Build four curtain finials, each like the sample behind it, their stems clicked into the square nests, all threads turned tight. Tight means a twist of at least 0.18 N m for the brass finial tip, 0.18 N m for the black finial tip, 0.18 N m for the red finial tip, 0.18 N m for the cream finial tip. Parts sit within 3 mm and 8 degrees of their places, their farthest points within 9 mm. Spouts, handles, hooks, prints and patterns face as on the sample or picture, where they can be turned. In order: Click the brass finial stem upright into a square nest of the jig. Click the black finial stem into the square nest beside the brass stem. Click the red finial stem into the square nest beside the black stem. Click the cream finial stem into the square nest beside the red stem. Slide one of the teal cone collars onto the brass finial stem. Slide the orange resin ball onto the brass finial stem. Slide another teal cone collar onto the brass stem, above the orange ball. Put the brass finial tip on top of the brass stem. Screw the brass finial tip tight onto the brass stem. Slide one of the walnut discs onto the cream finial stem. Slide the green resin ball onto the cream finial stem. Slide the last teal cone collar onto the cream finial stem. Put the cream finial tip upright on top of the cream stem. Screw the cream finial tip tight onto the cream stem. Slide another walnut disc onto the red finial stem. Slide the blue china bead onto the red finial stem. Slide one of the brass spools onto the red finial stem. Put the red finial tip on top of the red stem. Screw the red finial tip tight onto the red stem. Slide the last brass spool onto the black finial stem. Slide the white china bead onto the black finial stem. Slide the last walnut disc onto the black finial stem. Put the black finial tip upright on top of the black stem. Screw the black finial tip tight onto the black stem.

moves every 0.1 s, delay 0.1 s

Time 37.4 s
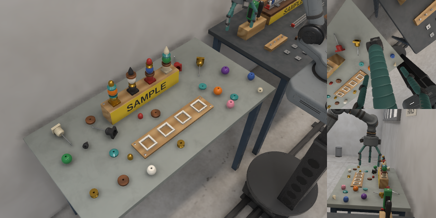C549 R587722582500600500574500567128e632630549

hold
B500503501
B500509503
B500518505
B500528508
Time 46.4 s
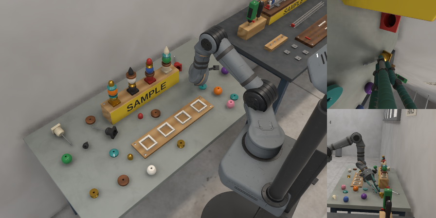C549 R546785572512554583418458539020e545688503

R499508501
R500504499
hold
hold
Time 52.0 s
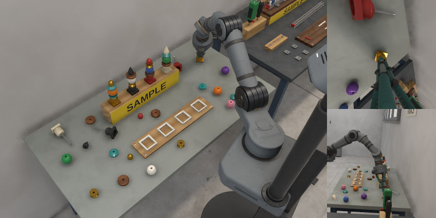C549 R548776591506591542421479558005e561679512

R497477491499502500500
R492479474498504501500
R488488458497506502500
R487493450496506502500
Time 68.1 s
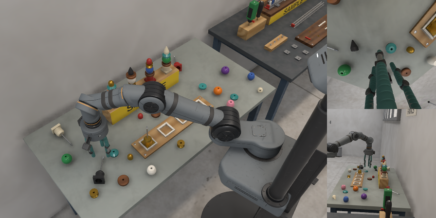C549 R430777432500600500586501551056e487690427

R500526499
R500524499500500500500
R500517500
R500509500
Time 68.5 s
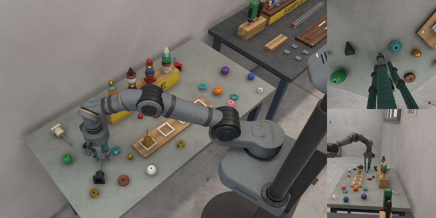C549 R430788431500600500586500551028e485695427

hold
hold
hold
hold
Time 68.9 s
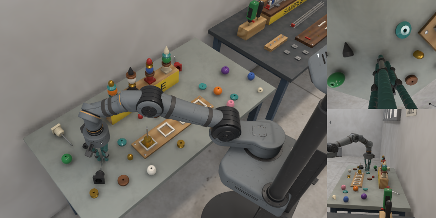C549 R430789432500600500586500551022e485694427

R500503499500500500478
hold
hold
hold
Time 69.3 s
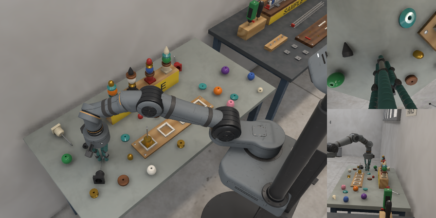C549 R431789431500600500586500551013e485694427

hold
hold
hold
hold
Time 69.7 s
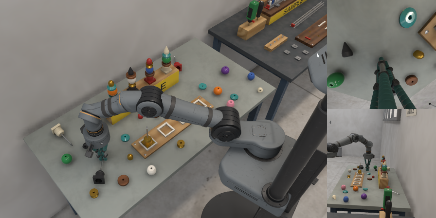C549 R430789431500600500586500551007e485694427

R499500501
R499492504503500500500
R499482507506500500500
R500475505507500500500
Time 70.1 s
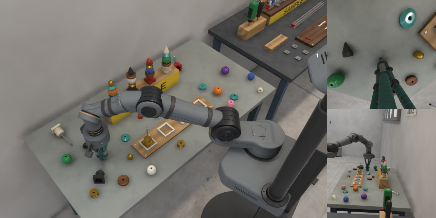C549 R430788432500600502586499551007e485694427

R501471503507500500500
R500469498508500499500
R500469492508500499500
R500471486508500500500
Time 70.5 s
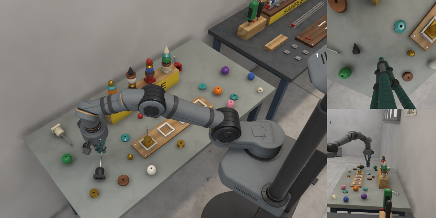C549 R430774433500599514586493551007e488688420

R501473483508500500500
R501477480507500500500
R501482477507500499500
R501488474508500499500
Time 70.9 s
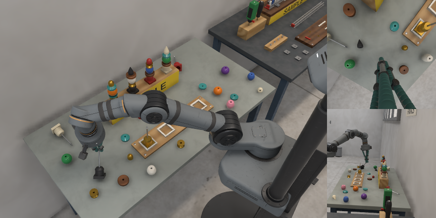C549 R430763425499597526586488549007e489687410

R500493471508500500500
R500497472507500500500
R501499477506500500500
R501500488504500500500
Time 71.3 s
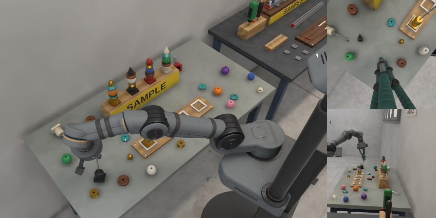C549 R430760414500593536586482548007e488691400

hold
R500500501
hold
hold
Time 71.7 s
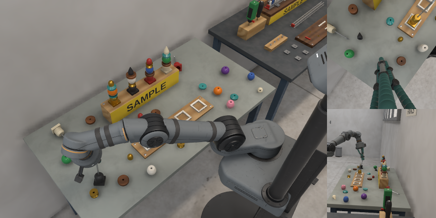C549 R430761411500592539586481547007e488693396

hold
R500501500500500500517
hold
hold
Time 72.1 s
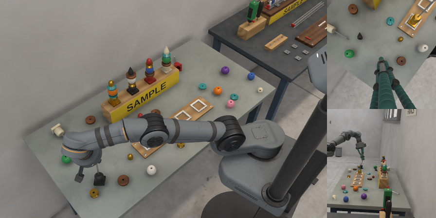C549 R430761411500592539586480547015e488693396

R500500500
hold
hold
R500501496498500500500
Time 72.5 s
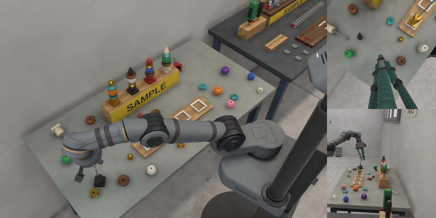C549 R430761411500592539586480547024e488693396

R500502490493500500500
R500503486490500500500
R500504486489500500500
R500505488490500500500
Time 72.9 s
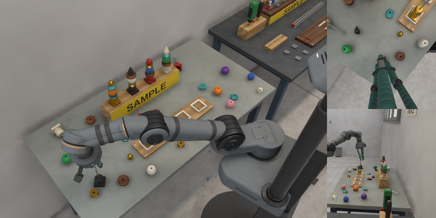C549 R430762406500596527586486549024e488692398

R500505492490500500500
R499505495489500500500
R500505497489500500500
R500511498489500500500
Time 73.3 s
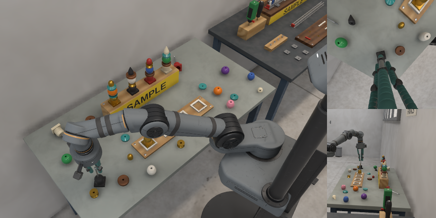C549 R431765403500599512586494551024e488689404

R500521500489500500500
R499526501491500500500
R499526501
R500519500
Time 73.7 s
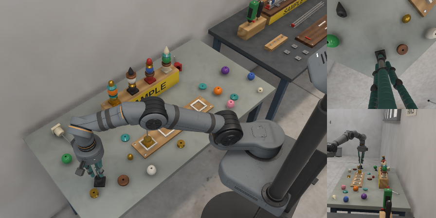C549 R430775404501600500586500551024e487690410

R500508499
R500501500
hold
hold
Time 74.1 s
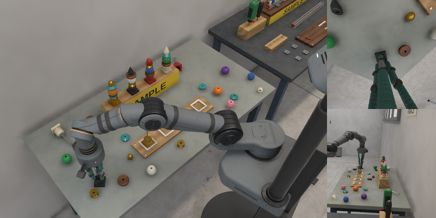C549 R431777403500600500586500551024e487690410

hold
R500500500500500500476
hold
hold
hold
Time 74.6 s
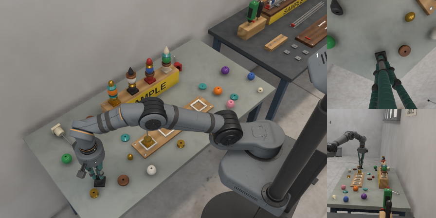C549 R431777403500600500586500551009e487690410

hold
hold
hold
hold
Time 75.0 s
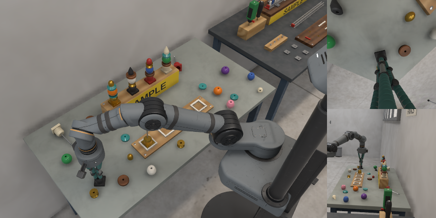C549 R431777403500600500586500551005e487690410

R500497500
R500483500500498500500
R501466501500496500500
R504454504500494500500
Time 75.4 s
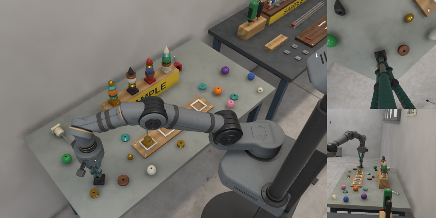C549 R430770403500600500584500554005e488688410

R508449507500493500500
R514451512500492500500
R520454518500492500500
R526460524500492499500
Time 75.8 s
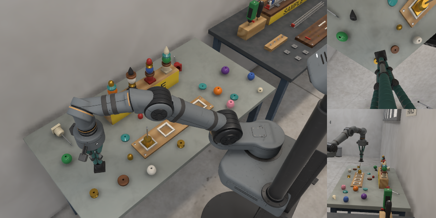C549 R436749409499600500578501563005e495677414

R531467528500492499500
R535476532500492499500
R538483534500492499500
R539488535500493499500
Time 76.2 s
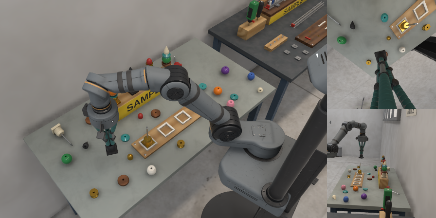C549 R450738422499600500569500572005e509662423

R540491536500493499500
R540493537500493499500
R540493536500494499500
R539494536500494499500
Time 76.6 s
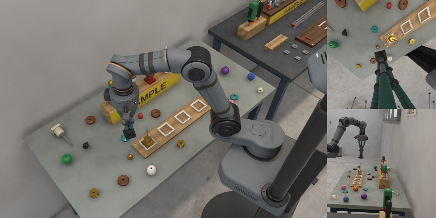C549 R467735438499600500562501579005e526653432

R539495536500493499500
R539499536500493499500
R539504536500492499500
R538513535501492499500
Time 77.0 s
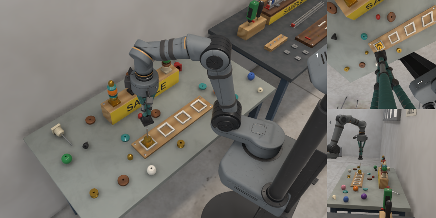C549 R484734454499600499553501585005e540650440

R535522532501491499500
R528532526500491499500
R522540520500491499500
R515545514501492499500
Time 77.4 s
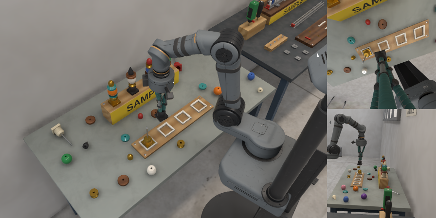C549 R497748465500600500540500591005e546649446

R510548509501492500500
R505545504500493500500
R502537501500495500500
R500521500
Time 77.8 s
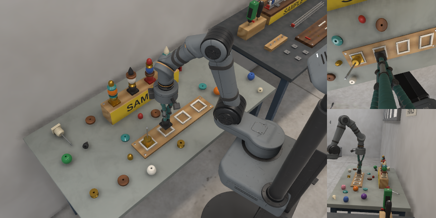C549 R499768468501600500531500595005e537652451

hold
hold
hold
hold
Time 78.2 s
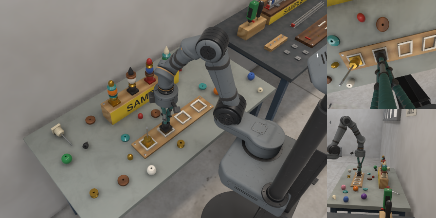C549 R499770468500600500530500595005e536652451

hold
hold
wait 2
R500501500500499500500
R501503499500497501500
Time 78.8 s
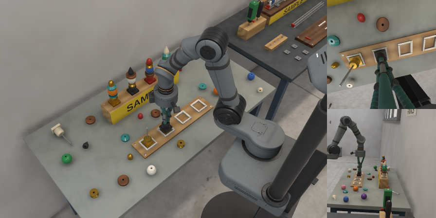C549 R499770468500600500530500595005e535653452

R502504499500497501500
R501504500
R500505500
R500505500
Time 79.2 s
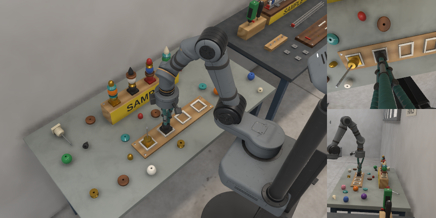C549 R500772468499600500527500596005e535653452

R500505500
R501505500
R500505500
R500506500
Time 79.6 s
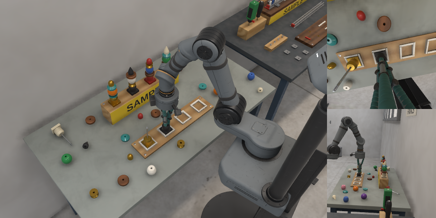C549 R500774468499600500528500596005e533654453

R500508500
R500511500
R500513500
R500515500
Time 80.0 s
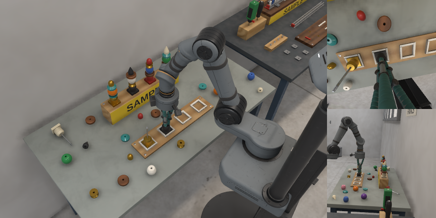C549 R500774468499600500528500596005e533654453

R500516500
R500516500
R499500501
hold
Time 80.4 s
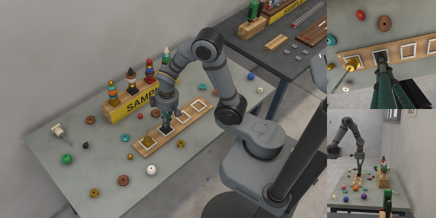C549 R500775468499600501527500596005e532654453

hold
hold
hold
hold
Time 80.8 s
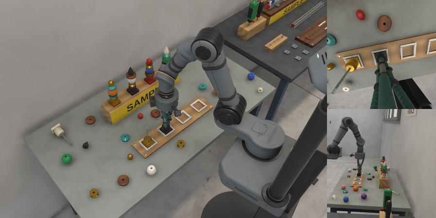C549 R500775468500600500528500596005e532654453

R500499500
hold
hold
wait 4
R500499500500500500540
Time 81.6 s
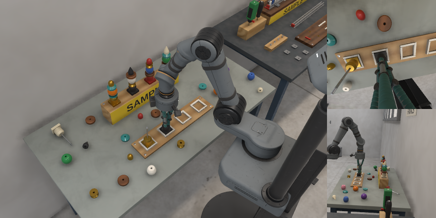C549 R500775468500600500528500596005e532654453

R500499500500500500540
R501500500500500500540
R501500500500500500540
hold
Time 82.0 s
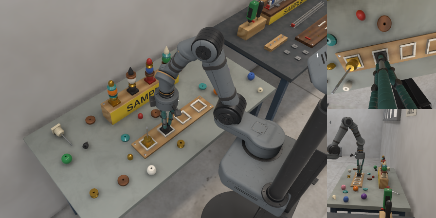C549 R500775468499600500528500596029e533654453

R500501500
hold
hold
R500491500
